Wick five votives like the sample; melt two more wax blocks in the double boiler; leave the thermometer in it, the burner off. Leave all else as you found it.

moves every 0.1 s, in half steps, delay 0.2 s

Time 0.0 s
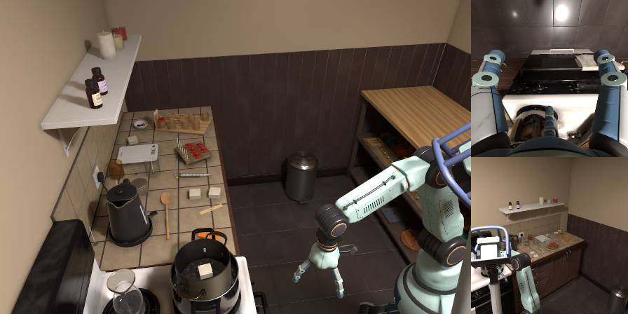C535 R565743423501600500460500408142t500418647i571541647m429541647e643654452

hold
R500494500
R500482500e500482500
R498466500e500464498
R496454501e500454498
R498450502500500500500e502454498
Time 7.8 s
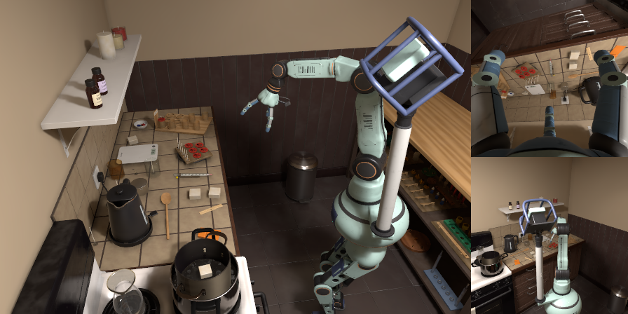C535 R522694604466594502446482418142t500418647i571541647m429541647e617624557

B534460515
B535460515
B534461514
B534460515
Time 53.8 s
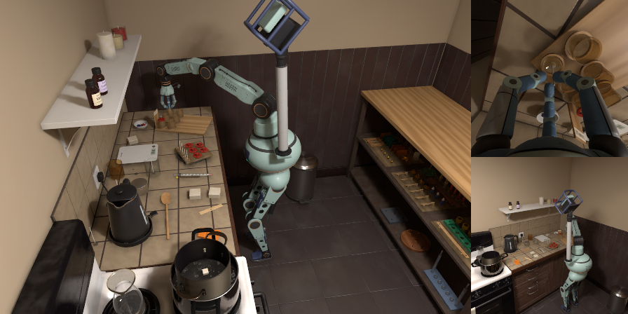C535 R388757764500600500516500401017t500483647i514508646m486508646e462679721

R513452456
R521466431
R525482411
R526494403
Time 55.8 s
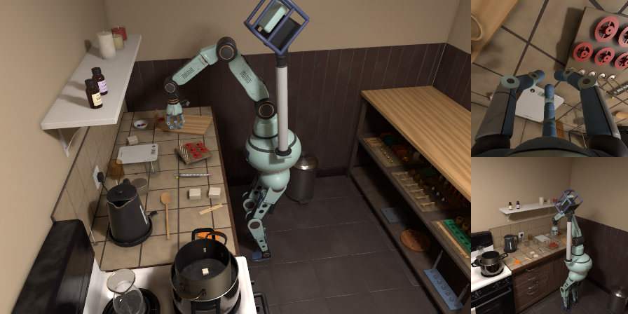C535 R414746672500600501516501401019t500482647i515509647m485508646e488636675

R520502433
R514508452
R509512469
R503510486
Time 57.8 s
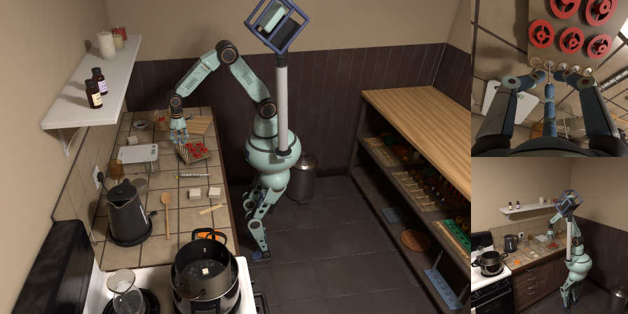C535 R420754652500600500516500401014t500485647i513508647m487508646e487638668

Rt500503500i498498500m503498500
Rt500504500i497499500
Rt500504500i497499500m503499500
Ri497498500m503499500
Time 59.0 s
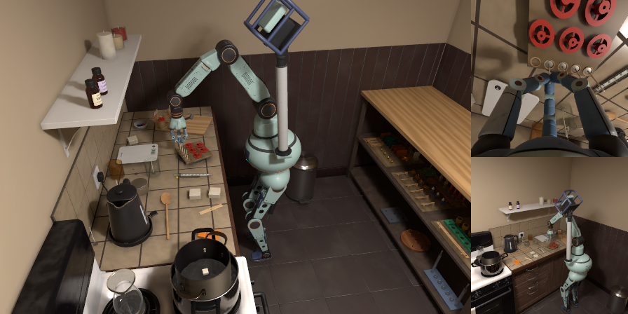C535 R420752652500600500516500401001t500492646i508504647m493504647e488637668

R492456560t500502500i497499499m503498498
R488468585t500503500i496499498m502499498
R485480601t500504500i495499499m500500499
R486490603
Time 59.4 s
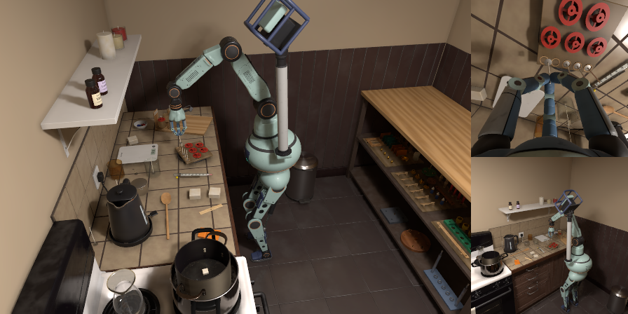C535 R419743662500600500516500401000t500492646i508504647m494504647e492634674

R486496605
R486500607
R484502607
R484500607
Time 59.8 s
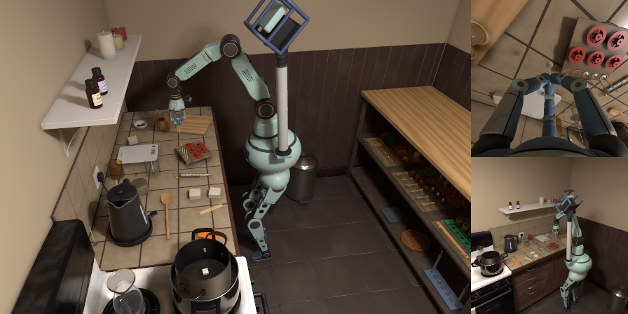C535 R416741685500600499516499401000t500494647i506505647m492505647e490635682

R484500605
R486500605
R486500607
R486500605
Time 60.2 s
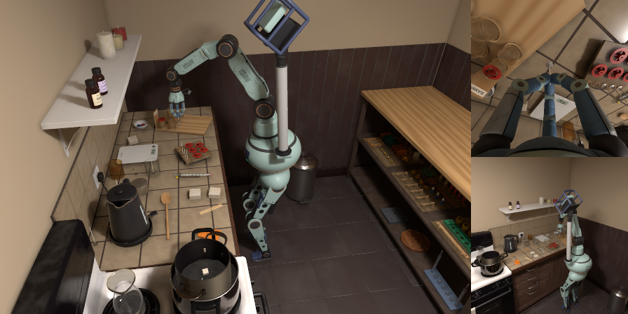C535 R412741708500600499516499401000t500494647i506505647m492505647e486638691

R486500605
R485500603
R484500605
R486502605502500500500
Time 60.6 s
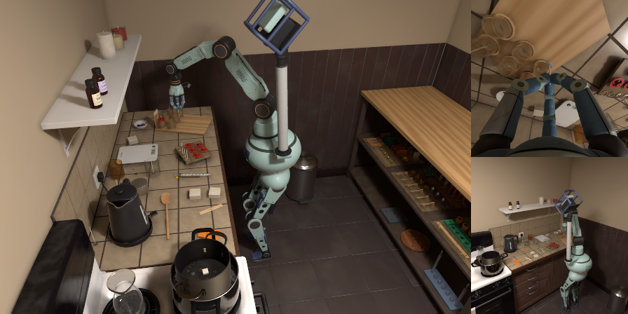C535 R409741732500600499516499401000t500494647i506505647m492505647e481644701

R487502589
R491502574
R493508552
R495514532502500500500
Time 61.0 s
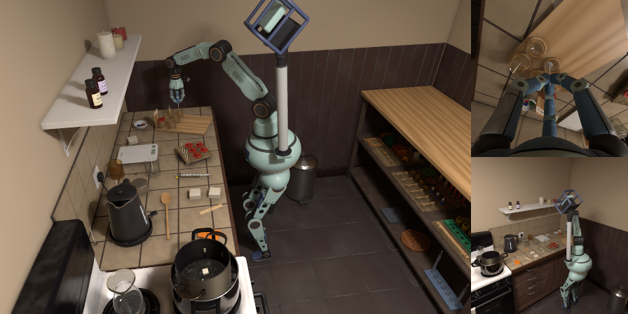C535 R406741753500600499516499401000t500494647i506505647m492505647e476653712

R497510516
hold
hold
hold
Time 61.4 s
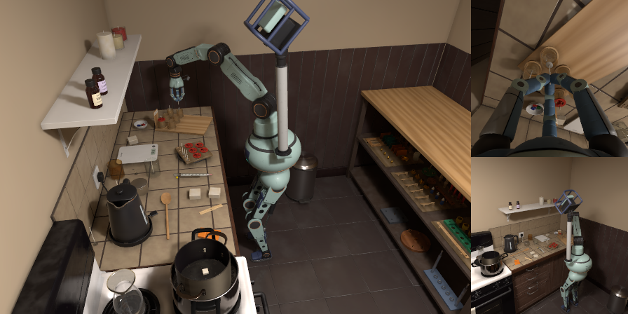C535 R405743759500600500516500401000t500494647i506505647m492505647e475655714

R502514500
R504532503
R504544503
R500548500
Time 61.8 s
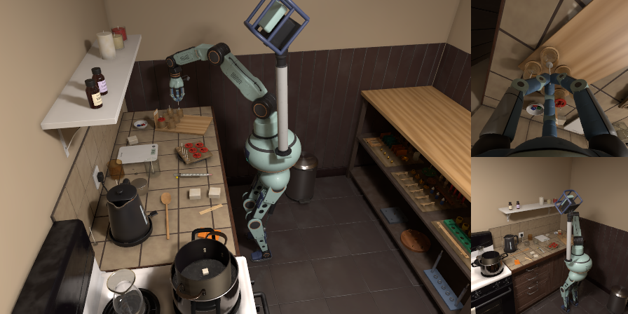C535 R405745759500600500516500401000t500494647i506505647m492505647e475656715

R500542500
R500534500
R500524500
R500516500
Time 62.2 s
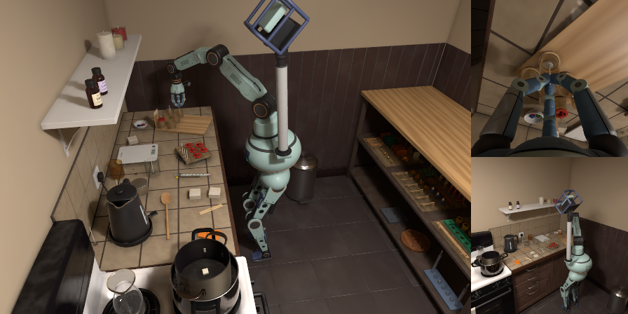C535 R405755760500600500516500401000t500494647i506505647m492505647e473659716

hold
R500502500
hold
hold
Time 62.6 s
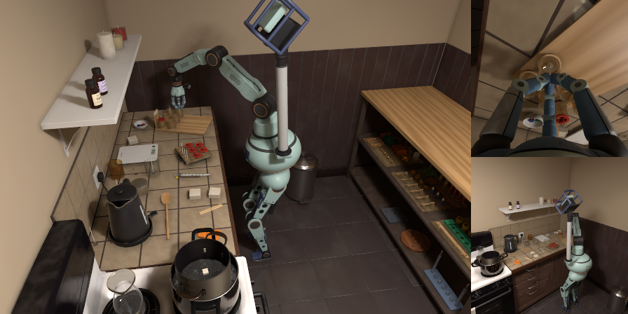C535 R405757760500600500516500401000t500494647i506505647m492505647e472659716

Rt500499500i501500500m501500500
Rt500501500i500500501m500500501
Rt500498500i502501500m498501500
Rt500496500i503502500m496502500
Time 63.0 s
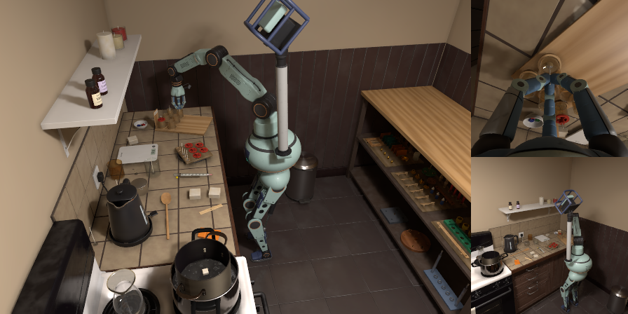C535 R405757760500600500516500401001t500493647i506505647m491505647e472659716

Rt500488500i509505499m491505499
R500496500i508504499m493504499
R500480500t500494500i506502500m497502500
R501464496t500499499i503500500
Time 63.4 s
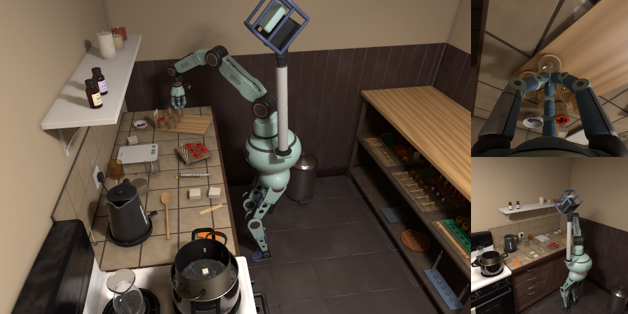C535 R405758760500600500516500401014t500485647i511508647m486508647e472659716

R505456475
R508462451
R512476425
R513490407
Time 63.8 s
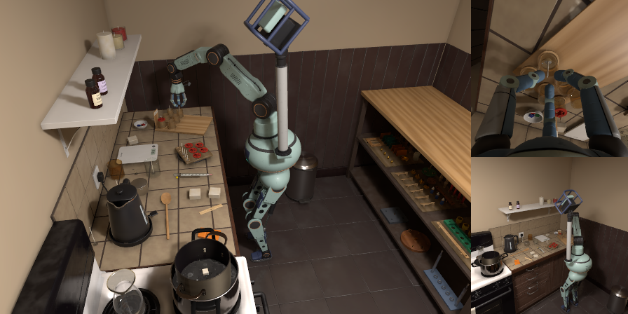C535 R406750756500600500516500401019t500483646i515509647m484509647e475654712

R514498403
R515500401
R517500401
R516500403
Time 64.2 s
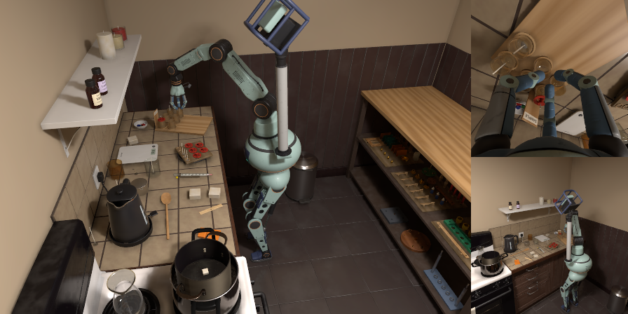C535 R409748736500600501516501401019t500483646i515509647m485509647e480645701

R517500401
R514500403
R514500403
R516500403
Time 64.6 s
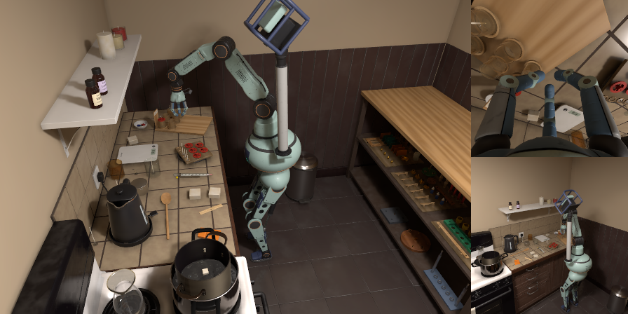C535 R413748714500600501516501401019t500483646i515509647m485509647e485639691

R516500403
R514500403
R514500403
R514500403
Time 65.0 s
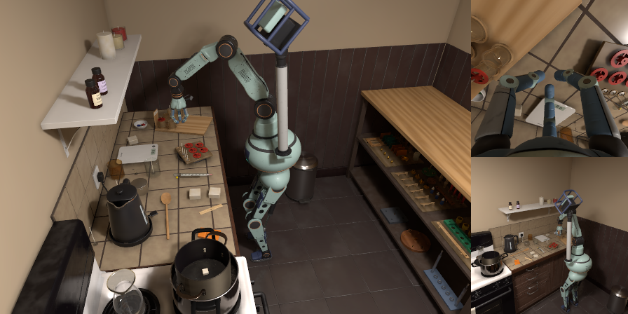C535 R416748692500600501516501401019t500483646i515509647m485509647e488636682

R516500403
R516500403
R516500403
R516500405
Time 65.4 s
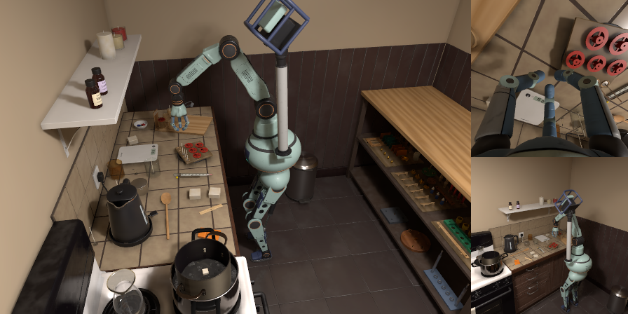C535 R420748671500600501516501401019t500483646i515509647m485509647e491635674

R513500417
R510500431
R507500448
R505500464
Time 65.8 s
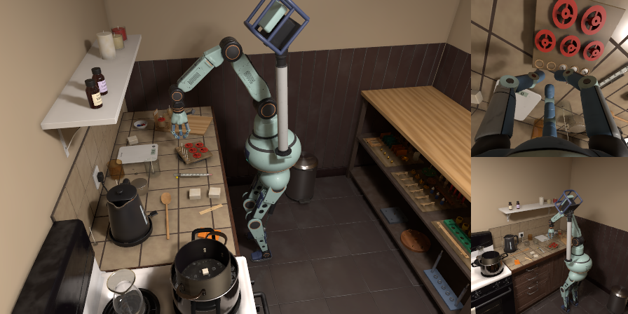C535 R423748651500600501516501401019t500483646i515509647m485509647e492635668

R504500482498500500500
hold
hold
hold
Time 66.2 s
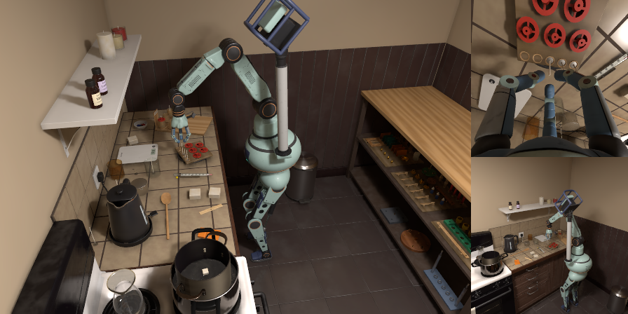C535 R424748645500600501516501401019t500483646i515509647m485509647e492635666

R500516500
R500532500
R500532500
R500524500
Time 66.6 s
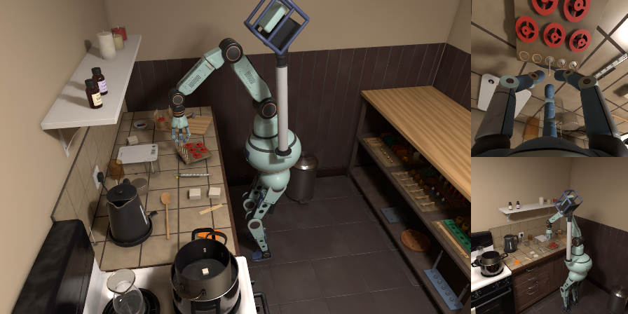C535 R424750645500600500516500401019t500483646i515509647m485509647e490636666

R500512500
R500504500
hold
hold
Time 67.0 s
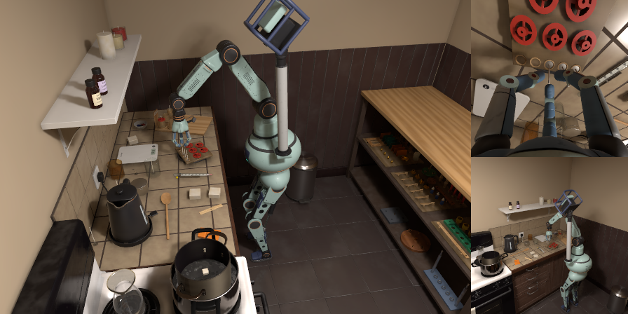C535 R424754645500600500516500401019t500483646i515509647m485509647e489637665

Rt500503501i497499500m503498500
hold
Ri497499500
Rt500503500i498498500m503499500
Rt500503500i498498500m503499500
